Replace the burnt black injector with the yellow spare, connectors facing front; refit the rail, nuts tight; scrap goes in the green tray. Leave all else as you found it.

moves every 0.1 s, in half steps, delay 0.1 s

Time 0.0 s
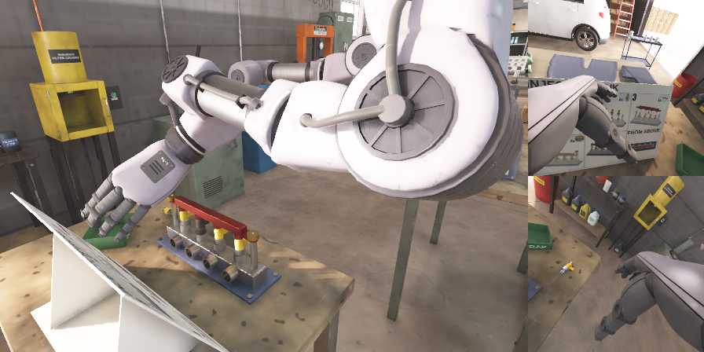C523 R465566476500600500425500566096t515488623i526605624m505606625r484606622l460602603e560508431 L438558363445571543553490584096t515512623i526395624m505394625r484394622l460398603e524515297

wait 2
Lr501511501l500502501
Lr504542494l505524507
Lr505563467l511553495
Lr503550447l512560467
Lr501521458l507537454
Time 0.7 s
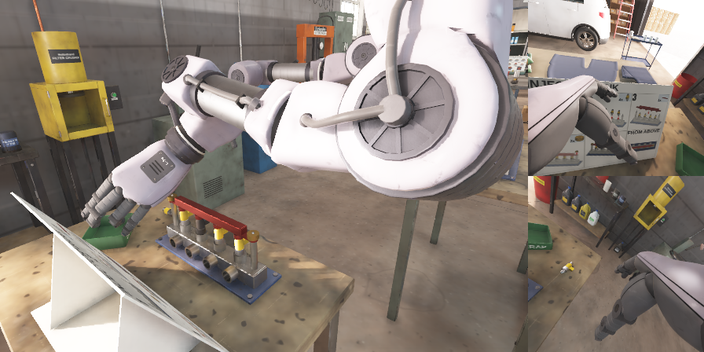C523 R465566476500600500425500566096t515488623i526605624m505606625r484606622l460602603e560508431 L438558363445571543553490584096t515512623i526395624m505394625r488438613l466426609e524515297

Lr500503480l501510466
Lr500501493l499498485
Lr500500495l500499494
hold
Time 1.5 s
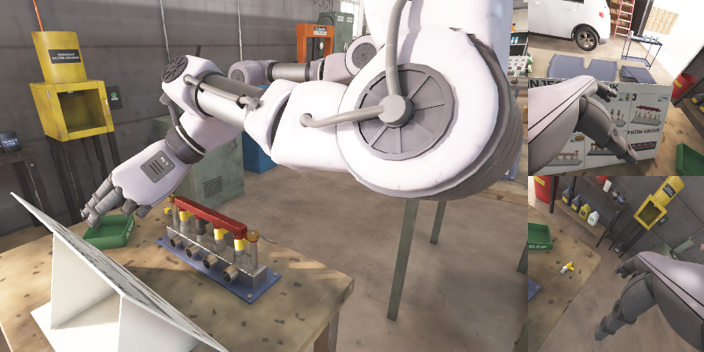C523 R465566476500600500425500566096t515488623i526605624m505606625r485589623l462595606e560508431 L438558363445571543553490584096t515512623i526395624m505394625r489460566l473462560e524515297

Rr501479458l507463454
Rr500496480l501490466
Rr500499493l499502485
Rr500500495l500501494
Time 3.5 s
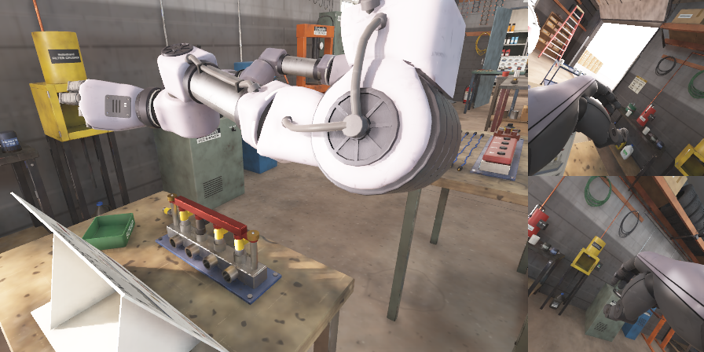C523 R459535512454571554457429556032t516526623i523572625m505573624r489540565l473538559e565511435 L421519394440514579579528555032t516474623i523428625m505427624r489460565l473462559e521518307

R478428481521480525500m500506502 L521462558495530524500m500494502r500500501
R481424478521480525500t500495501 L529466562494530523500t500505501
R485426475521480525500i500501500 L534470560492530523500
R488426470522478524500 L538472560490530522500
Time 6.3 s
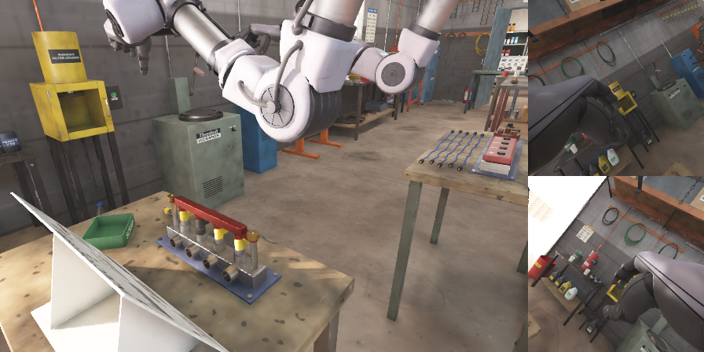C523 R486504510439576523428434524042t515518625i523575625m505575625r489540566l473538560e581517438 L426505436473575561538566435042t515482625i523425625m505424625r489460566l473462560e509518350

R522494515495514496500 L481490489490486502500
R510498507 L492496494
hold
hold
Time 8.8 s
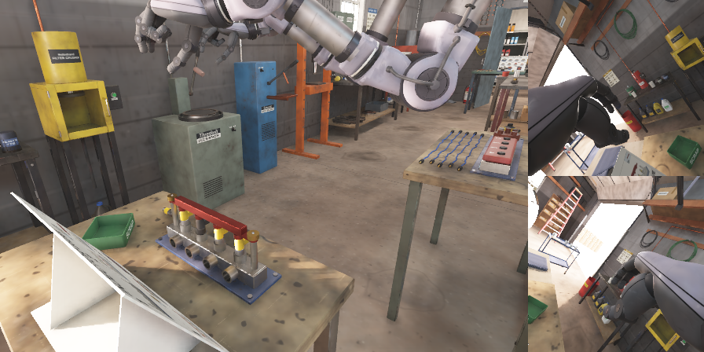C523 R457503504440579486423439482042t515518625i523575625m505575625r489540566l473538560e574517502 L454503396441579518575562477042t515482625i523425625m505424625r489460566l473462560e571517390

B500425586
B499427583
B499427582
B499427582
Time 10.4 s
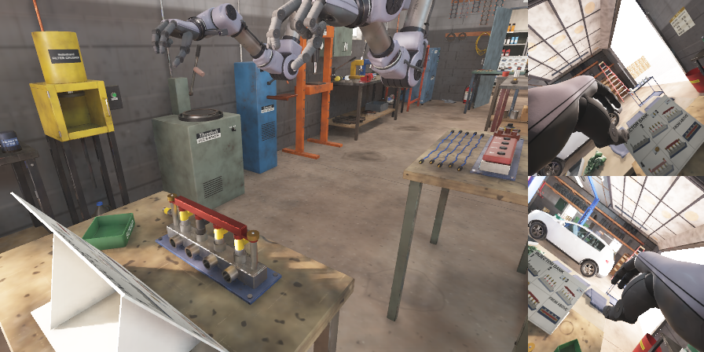C523 R435503469468579447459439433042t515518625i523575625m505575625r489540566l473538560e518517551 L510503391446579471569562538042t515482625i523425625m505424625r489460566l473462560e595517471

B499487515
B499493508
hold
hold
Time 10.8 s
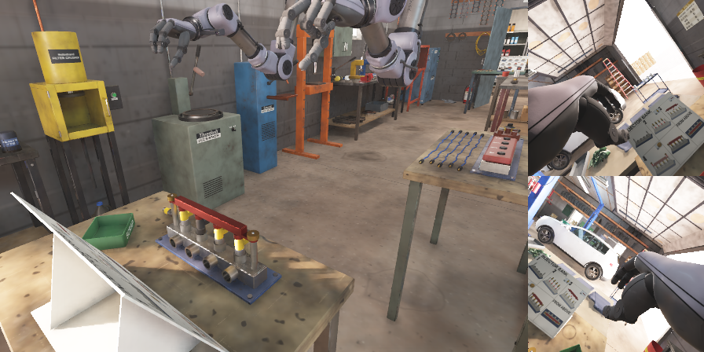C523 R435503466471579446463438431042t515518625i523575625m505575625r489540566l473538560e514517552 L513503392448579468567562541042t515482625i523425625m505424625r489460566l473462560e595517476

hold
hold
hold
R500502500 L500502500
R500508500e500508500 L500508500e500508500
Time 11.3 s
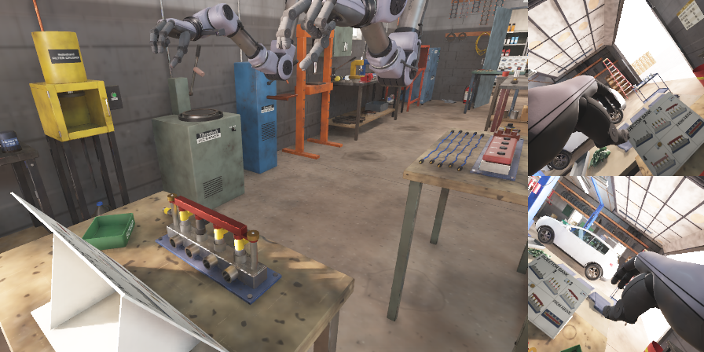C523 R435503466471579446462438431042t515518625i523575625m505575625r489540566l473538560e514517553 L513503392448579468567561541042t515482625i523425625m505424625r489460566l473462560e595517476

R500518500e500518500 L500518500e500518500
R500528500e500528500 L500528500e500528500
R500534500e500536500 L500534500e500536500
R500542500e500542500 L500542500e500542500
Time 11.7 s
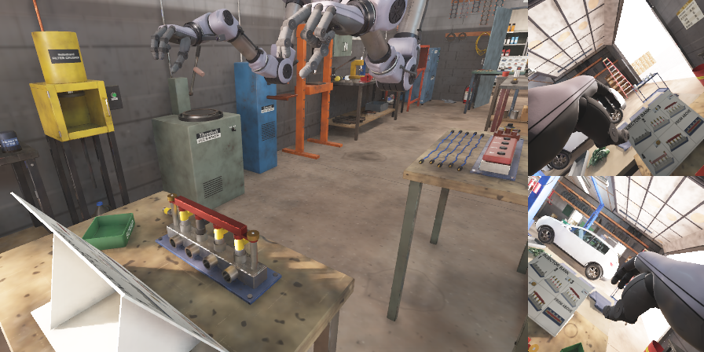C523 R435508466471579446462438431042t515518625i523575625m505575625r489540566l473538560e514520553 L513507392448579468567561541042t515482625i523425625m505424625r489460566l473462560e595520476

R500550500e502544501 L500550500e502546501
R500556500e503546503 L500556500e503546503
R500548500e501544503 L500548500e504544502
R500542500e500542500 L500542500e500542500
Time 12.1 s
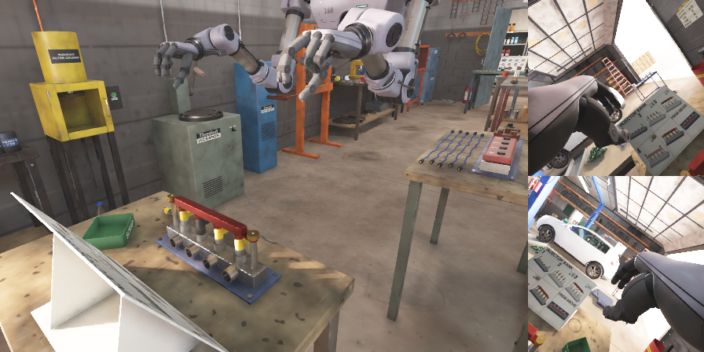C523 R435518466471579446462438431042t515518625i523575625m505575625r489540566l473538560e514529553 L513518392448579468567561541042t515482625i523425625m505424625r489460566l473462560e595529476

R500540500e500542500 L500540500e500542500
R500542500e500542500 L500544500e500544500
R500544500e500542500 L500544500e500542500
R500542500e500542500 L500542500e500542500
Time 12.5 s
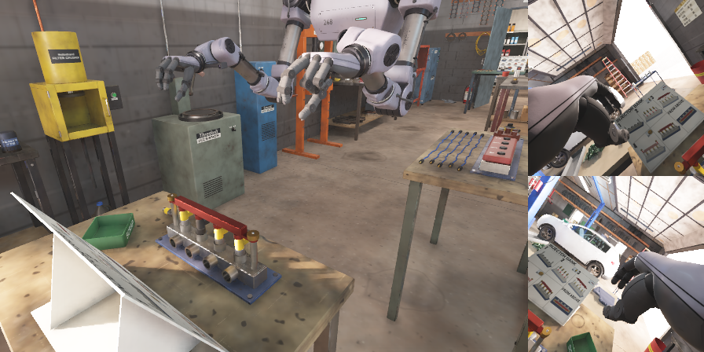C523 R435527466471579446462438431042t515518625i523575625m505575625r489540566l473538560e514538553 L513527392448579468567561541042t515482625i523425625m505424625r489460566l473462560e595538476

R500540500e500542500 L500538500e500542500
R500542500e500542500 L500542500e500542500
R500542500e500544500 L500542500e500544500
R500542500e500542500 L500544500e500542500
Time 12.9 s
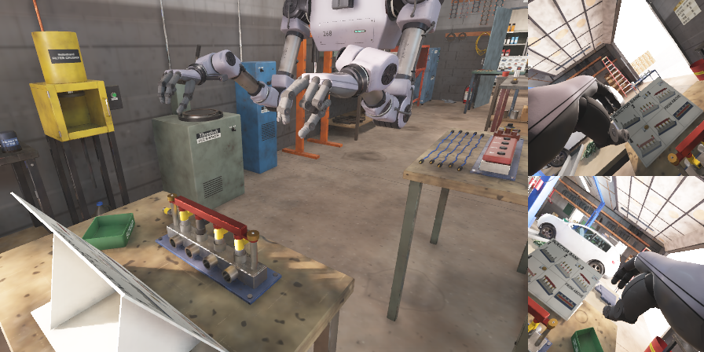C523 R435536466471579446462438431042t515518625i523575625m505575625r489540566l473538560e514547553 L513536392448579468567561541042t515482625i523425625m505424625r489460566l473462560e595547476

R500542500e500542500 L500542500e500542500
R500542500e500542500 L500540500e500542500
R500540500e500542500 L500540500e500542500
R500542500e500542500 L500544500e500544500
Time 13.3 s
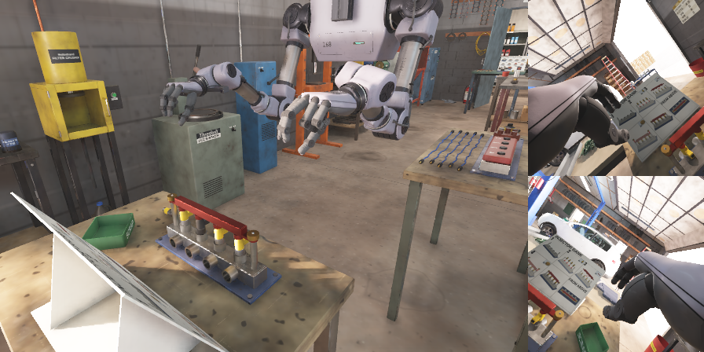C523 R435545466471579446462438431042t515518625i523575625m505575625r489540566l473538560e514556553 L513545392448579468567562541042t515482625i523425625m505424625r489460566l473462560e595556476

R500542500e500542500 L500544500e500542500
R500542500e500542500 L500540500e500542500
R500542500e500542500 L500540500e500542500
R500542500e500542500 L500540500e500542500
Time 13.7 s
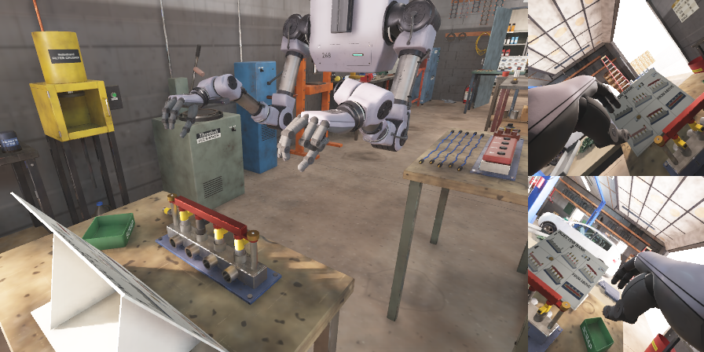C523 R435554466471579446462438431042t515518625i523575625m505575625r489540566l473538560e514565553 L513554392448579468567561541042t515482625i523425625m505424625r489460566l473462560e595565476

R500542500e500542500 L500542500e500542500
R500540500e500542500 L500542500e500542500
R500540500e500542500 L500540500e500542500
R500538500e500542500 L500540500e500542500
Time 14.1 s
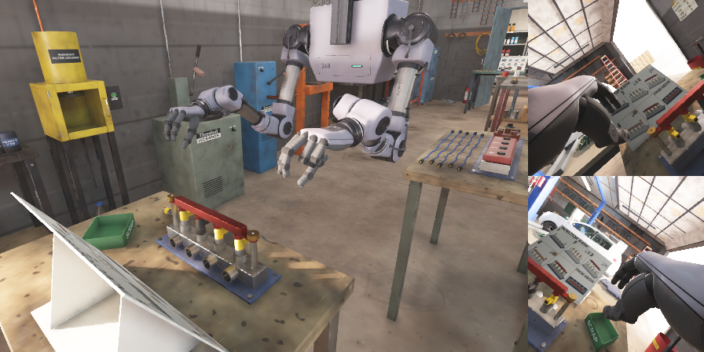C523 R435563466471579446462438431042t515518625i523575625m505575625r489540566l473538560e514574553 L513563392448579468567561541042t515482625i523425625m505424625r489460566l473462560e595574476

R500534500e497540497 L500534500e498540499
R500528500e497536497 L500528500e497536497
R500516500e499524497 L500516500e497524497
R500508500
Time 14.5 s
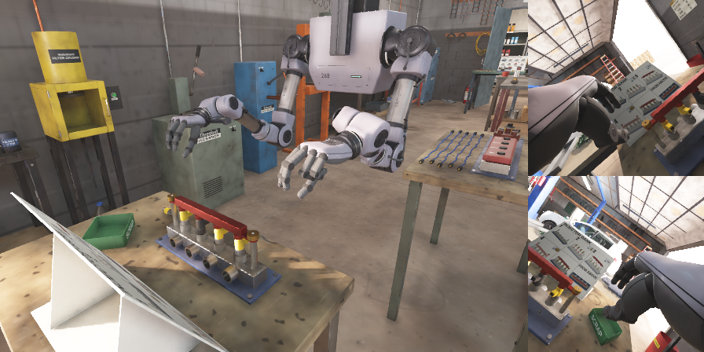C523 R435569466471579446462438431042t515518625i523575625m505575625r489540566l473538560e514582553 L513569392448579468567561541042t515482625i523425625m505424625r489460566l473462560e595582476

hold
hold
hold
hold
R500506487504506495500t500503500i500498500m500499500 L491506496503502495500t500497500i500501500m500502500
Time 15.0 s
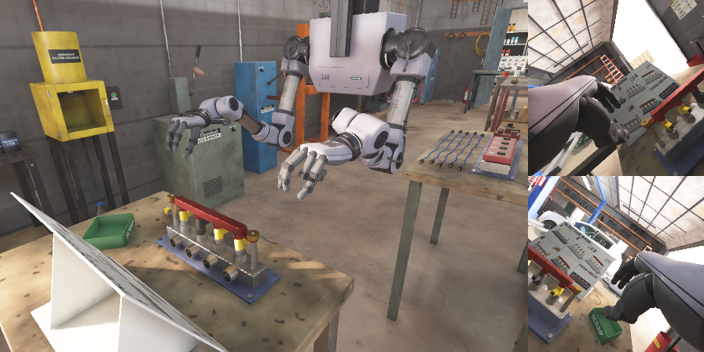C523 R435570466471579446462438431042t515518625i523575625m505575625r489540566l473538560e514584553 L513570392448579468567561541042t515482625i523425625m505424625r489460566l473462560e595584476

R497510472511510490500t500505499m500498499 L481510493506502487500i500500501m500501500
R498512457517514486500t501519496i499491498m500491498r500500498l500500498 L470512488511504481500t501486498i500505500m500506499r500500499l500500499
R497514450522520481500t500501500i500498500m500498500r500500501l500500499 L464516488514504475500t500499500i500501500m500502500r500500499l500500499
R498516446523522480500t501510498i500494499m500495499r500500499l500500499 L462516487514504474500i500502500r500500501l500501500
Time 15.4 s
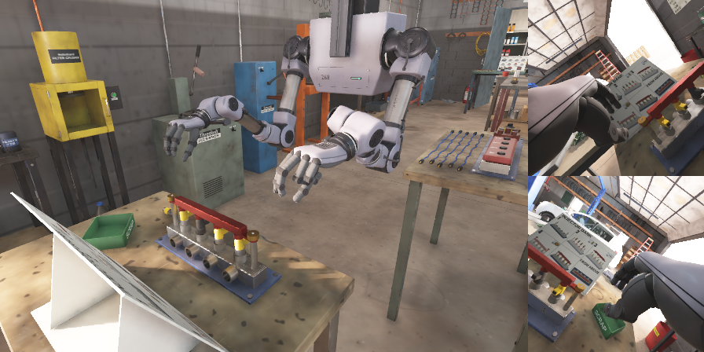C523 R434572461473584453454446429031t515525624i523572625m505572624r489540566l473538559e515581544 L510572391454584472572554543035t515477624i523426626m505427625r489460566l473462560e590581473

R498518446523522480500t499491502i500503501m500503501r500500501l500500501 L462516487513504473500r500500501l500500501
R497518446523520480500m500502501 L459518488513506473500
R497518446524520481500 L459520488514506474500
R497516446524522482500t500497500 L460518486514504474500
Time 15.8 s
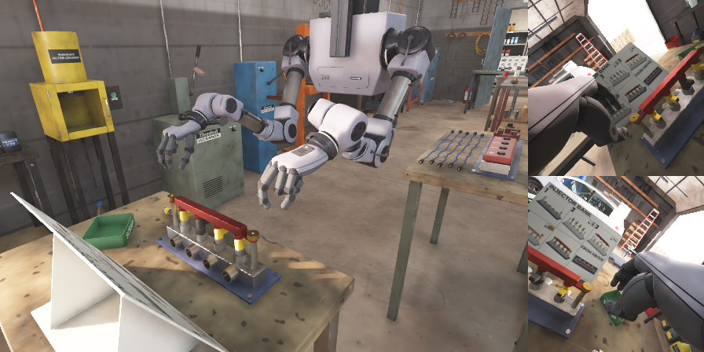C523 R434576451481594471437466430031t515524624i523571625m505571625r489540566l473538559e516572527 L502576389470594483583535544036t515479625i523428626m505428625r489460566l473463560e578573467

R498518446522522481500 L460518486514504474500
R498520446522520481500 L459520488514506474500
R494516451521518483500 L464516488512506475500
R497514459518516484500 L471514491509504480500
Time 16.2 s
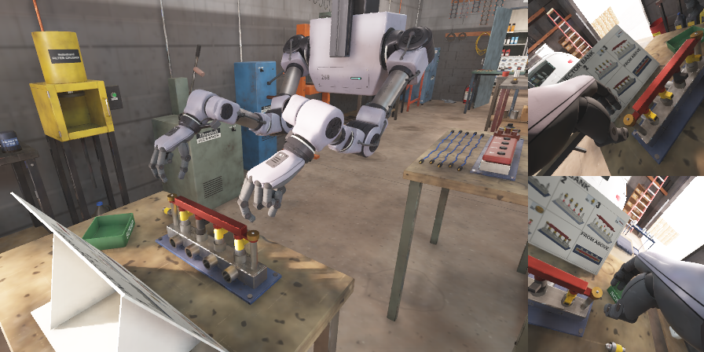C523 R434580440492599490423487437035t515522624i523572625m505572625r489540566l473538559e511559515 L494580386488599494589513544036t515479625i523428626m505428625r489460566l473462560e567561459

R499512469512512488500 L479510493507502485500
R500508485507508494500 L488508497
L496502500
R500502500500500500500 L501502503500500500500
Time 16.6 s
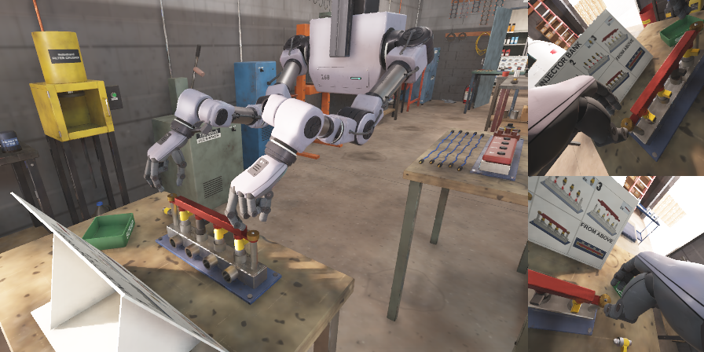C523 R434582434500600500417500444035t515522624i523572625m505572625r489540566l473538559e506548508 L490583385500600500591500542036t515479625i523428626m505428625r489460566l473462560e561552455

hold
hold
R502516501 L500516500
R504534502t500502500i500498500m500498500 L502534501t500497500i500503500m500502500
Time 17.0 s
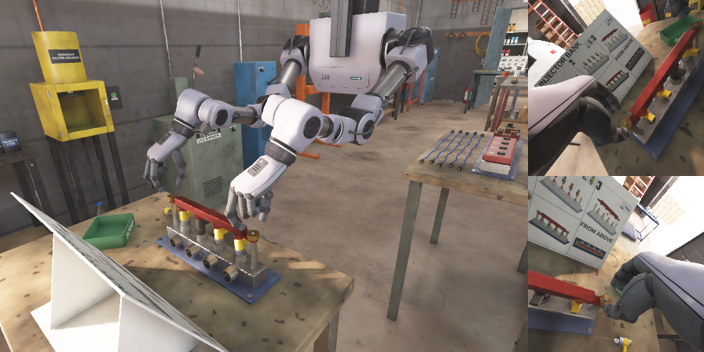C523 R434583434500600500417500444035t515522624i523572625m505572625r489540566l473538559e506548508 L490583385500600500591500542036t515479625i523428626m505428625r489460566l473462560e561552455

R505544504t500505500i499495500m500495500 L505544503t500494500i499506500m500505500
R503538503i499495500m500495500 L504538502t500494500i499506500m500505500
R502524501t500504500i499494500m500495500 L502522501t500495500i499506500m500505500
Rt500504500i499494500m500495500 L500508500t500495500i499506500m500505500
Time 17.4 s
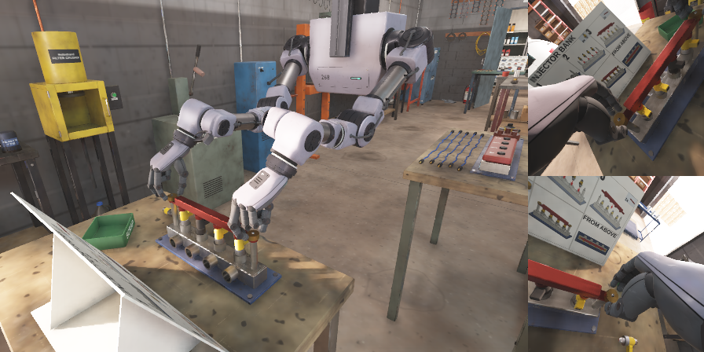C523 R434590434500600500417500444027t515525624i522568626m505568625r489540566l473538559e506550509 L491590385500600500591500542026t515474625i522433626m505432625r489460566l473462560e562554456

Rt500504500i499494500m500495500 Lt500495500i499507500m500505500
Rt500504500i500499500m500495500 Lt500500499i500502500m500506500
Rt500501499i500497499m500499499 Lt500494498i500505498m500502499r500500499l500500499
Rt501510497i499493497m500495497r500500499l500500499 Lt501483495i499509497m500506497r500500497l500500497
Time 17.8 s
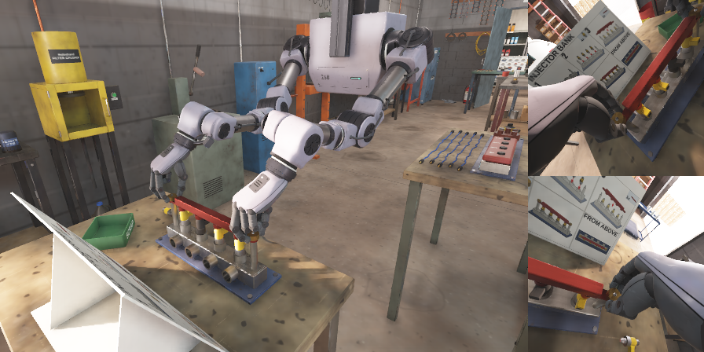C523 R434591434500600500417500444020t515528625i522564626m505563626r489540566l473538559e507550510 L490591385500600500591500542021t515472625i522437626m505437626r489460566l473462560e562554456

Rt502518494i499489496m500492496r500500497l500500497 Lt502474491i499514495m500510494
Ri499489497 Lt503474491i499515495m500511495r500500497l500500497
Rt502519494i499488496m500491496r500500497l500500498 Lm500511495r500500497l500500498
Rr500500497l500500498 Lr500500497l500500498
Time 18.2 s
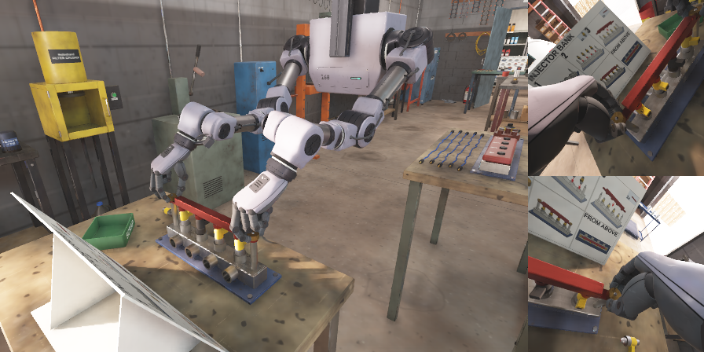C523 R434591434500600500417500444018t515530624i522563625m505563625r489540563l473538557e507550510 L491591385500600500591500542017t515470624i522437626m505437625r489460563l473462556e562554456

R500500500500494500500i499488496l500500498 L502500501500494500500t502475491r500500497l500500498
R500500500500462500500r500500497l500500498 L502502501500462500500r500500497l500500498
R502500501500428500500 L500502500501428498500
R501500503500412500500t501516495i499490497m500493497r500501497l500501498 L500500500501412498500t504475491r500499497l500499498
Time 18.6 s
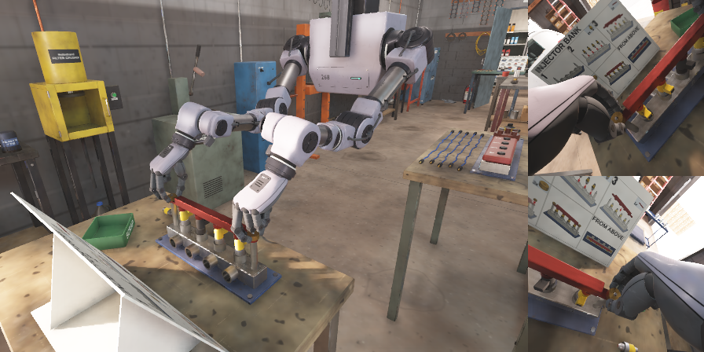C523 R434591434500600500429500430017t515530624i522563625m505562624r489540560l473538554e506551511 L491591385499600500581500558017t513469624i522438626m505437625r489460559l473462554e562556458

R500498500500414500500t501513496i499492498m500494498 L503500499498414499500t504481494i499511497m500509497r500499499
R500498500498444499500t500505499i500497499m500498499r500500501l500499500 L502500501498444499500t501493498i500504499m500503499r500500501l500501500
R500496500499486497500t500499500i500501500m500501500l500499501 L502498501498486499500t499500500i500500499m500499500l500501501
R500498500501536498500 L503498499499532497500t499501500i500500499
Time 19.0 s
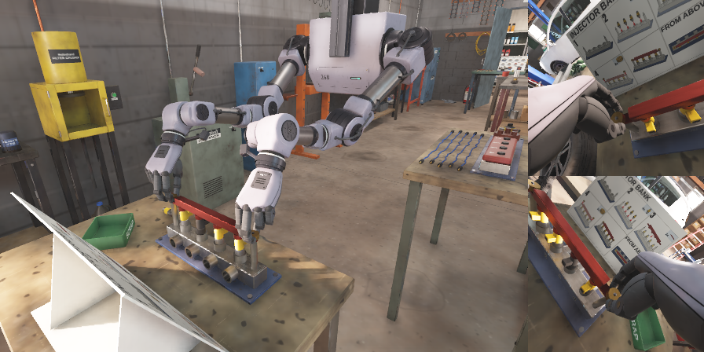C523 R434591434499600500470500405019t515529624i522563625m505563625r488540559l473538553e498549513 L490591385499600500544500590019t514470624i522436626m505435626r488459558l473462553e557555465

R498498504500570500500i500501500m500501500 L501500503501562498500t500501500i500500499
R493502525500556500500t500500499m500501500 L499502522500548500500t500501500m500500499
R486506544t500498500i500502500m500503500 L499504535t500503500i500499500m500497500
R515506525502506501500i500500499 L528506511502506501500t500504500i500497500m500497499r500500502l500500502
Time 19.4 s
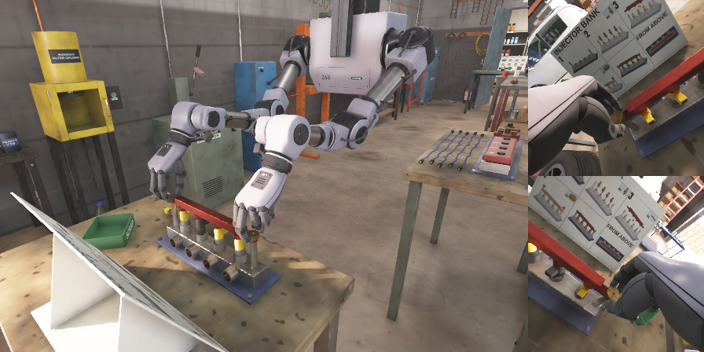C523 R434591436501600500439500421024t515528623i522570626m505565625r489540560l473538554e503553513 L491591387500600499568501573024t514471624i522433626m505430626r489460559l473463554e559557464

R549508485t500499500 L557508472t501503500r500501504l500500504
R536508446i499491498 L537506440i500499500r500500505l500500504
R493508439501498498500i499486497m500498499 L488506441i499508498m500504499r500500504l500500503
R448502480i500495499m500493498 L434498491i500504499m500502500r500500503l500500502
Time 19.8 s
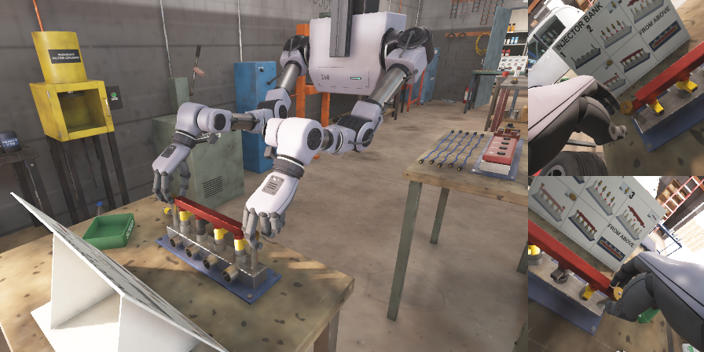C523 R438592432500600500438500422027t515527624i522568625m505570625r489540560l473538554e506553512 L496592380500600500569500572030t514475624i523429626m505429625r489460563l473463558e563559460

R424494526t500499500i500501500m500499499r500500502l500500502 L419496542
R461498559t496506499i500504501m500501500 L466500568l500500501
R505496564t493513499 L513500568t510494500r500500501
R555500523t498507500r500500501l500500501 L560500513
